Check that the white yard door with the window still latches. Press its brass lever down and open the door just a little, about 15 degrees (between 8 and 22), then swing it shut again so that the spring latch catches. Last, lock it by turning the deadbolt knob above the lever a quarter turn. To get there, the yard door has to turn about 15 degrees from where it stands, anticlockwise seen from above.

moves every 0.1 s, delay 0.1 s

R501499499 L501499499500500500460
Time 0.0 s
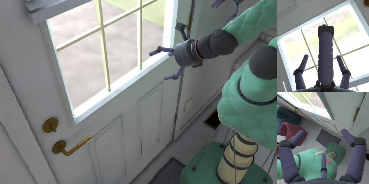C544 R588640528429567479477505597102e701556511 L517639433433562541446497416102e630553419

L497502498498501500460
L491506495494503499460
L478516488487507499460
L464526481479512499471
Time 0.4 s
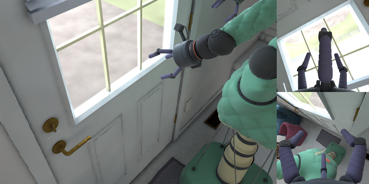C544 R588640528429567479477505597102e701556511 L515641431435565540443493418068e626553417

L452536475474517500500
L444542471472520501500
L441545468472522502500
L440546467472523503500
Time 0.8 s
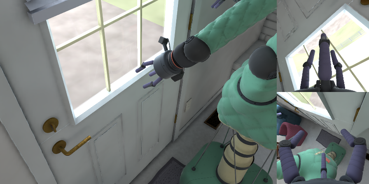C544 R588640527429567479477505597102e701557511 L498654423442575532428472436058e602554410

L441547467473524504500
R501498500 L441547468474525505500
L442548468475526505500
L442549469475527505500
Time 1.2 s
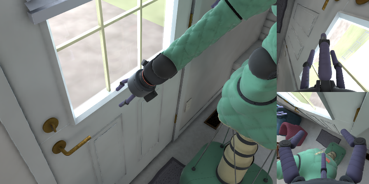C544 R588640528429567479477505597102e702557511 L479669413447581525416455469058e577562405

L443550470475528505500
L444551471475530505500
L446550474474531506500
L450548477474532506500
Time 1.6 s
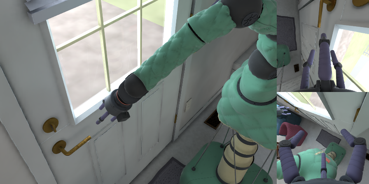C544 R587640527429567479477505597102e702556510 L461686404450584520415448510058e556576401

L458544483475532506500
L467537488478530505500
L477528494482525504500
L485518497487518503500
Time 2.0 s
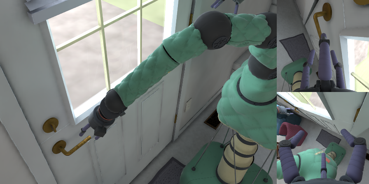C544 R587640527429567479477505597102e702557510 L449699399452586515428451549058e544590400

L492509499491511502500
hold
L500500500
hold
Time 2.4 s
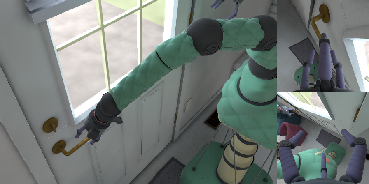C544 R588640527429567479477505597102e702556510 L446702399452587513434454559058e542593400

hold
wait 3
L502496500
L503496500
hold
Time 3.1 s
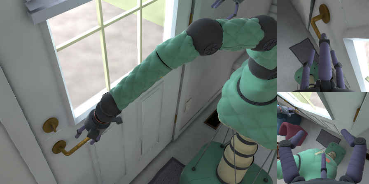C544 R588640527429567479477505597102e702556510 L446702399452587513434454559058e542592400

hold
hold
L498505501
L494513502
L488524504
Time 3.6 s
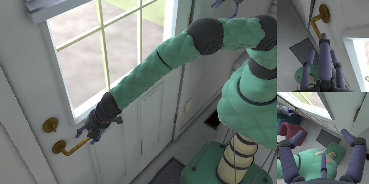C544 R588640527429567479477505597102e702556510 L446702399452587513434454559058e542592400

L483532505
L482536506
L483533506500500501460
R502499500 L487525505500500501460
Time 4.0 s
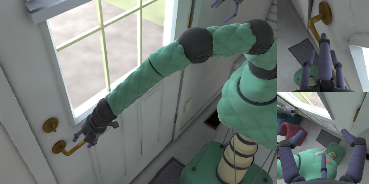C544 R587640527429567479477505597102e702556510 L441713401452587513434454559058e535604401

L491516503500500501460
L496508502
L499503501500500500460
L500500500500500500464
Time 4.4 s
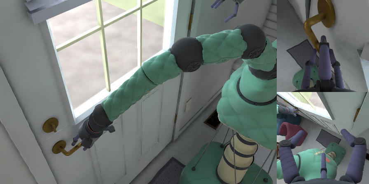C544 R588640527429567479477505597102e702557510 L438719402452587513434454559036e533608401

hold
hold
hold
L500501500497500504500
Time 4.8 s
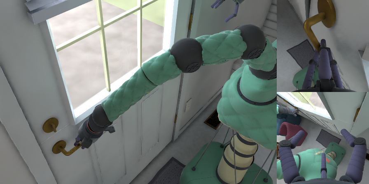C544 R588640527429567479477505597102e702556511 L438719402452587513434454560024e532608401

L499505500493500507500
L498509499488500511500
L497511498485500514500
L496513497483500516500
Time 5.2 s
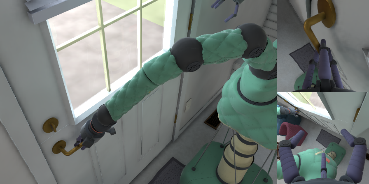C544 R588640527429567479477505597102e702556511 L437722401443582504439455565024e533609403

L495513496482500517500
L495513495482500517500
L494512494482500517500e492524507
L493512492481500517500
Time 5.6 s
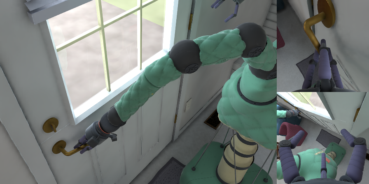C544 R588640528429567479477505597102e701556511 L436726400429570489447458574024e532614405

L494511491482500516500
L500509487485499514500
L508506483488498510500
L521503476492496506500
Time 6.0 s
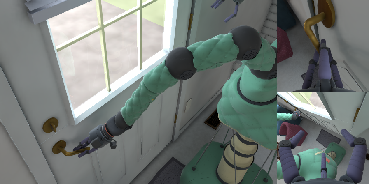C544 R587640528429567479477506597102e702556511 L435729398419555478453463580024e531622407

L533502469496494503500
L543501464498492501500
L550500460499491500500
L554500460499491500500
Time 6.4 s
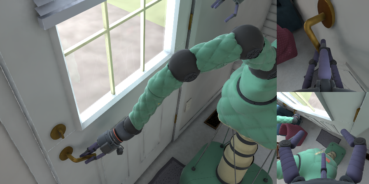C544 R588640527429567479476505597102e702557510 L447729389420552470448464577024e535620403

L555501460499491500500
L556501462499492500500
L556501463499492500500
L553501467500492499500
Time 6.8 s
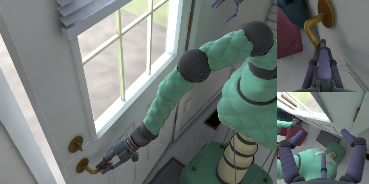C544 R588640528429567479476505597102e702556511 L465729378423551461440464572024e540616398

L548501471500493499500
L537500477500495500500
L525501483499497500500
L513501489
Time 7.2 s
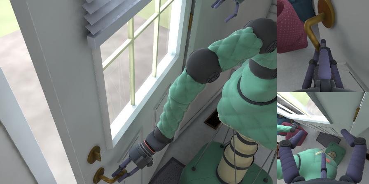C544 R588640528429567479477505597102e701556511 L479729370427552456435464567024e545614395

hold
hold
hold
hold
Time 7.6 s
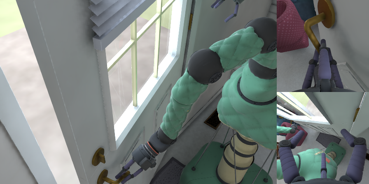C544 R588640528429567479477506597102e701556511 L480729370427551455434464566024e545613394

hold
L494500498
L487500502500503500500
L474500508500505500500
L460500515500507500500
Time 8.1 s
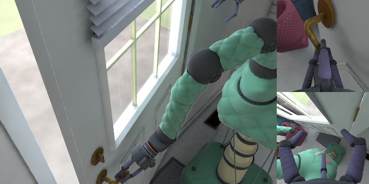C544 R588640528429567479476505597102e701556511 L478729371426552456435464567024e544614395

L447500523499509500500
L438500529499510500500
L435500533499511500500
L436500535499510500500
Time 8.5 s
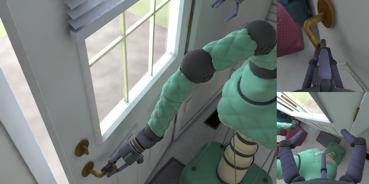C544 R588640528429567479477505597102e701556511 L460730380423552464442464573024e539617399

L441500535499510500500
L446500533499509501500
L455499529499508501500
L464499523499506501500
